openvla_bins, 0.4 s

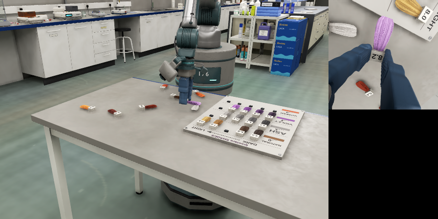R 79 -35 1130, -4 95 31, -43 26 -86, 25. Base. Camera 478, 0 -92 -39

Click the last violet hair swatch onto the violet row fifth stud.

174 123 138 127 42 91 0 128 128 128
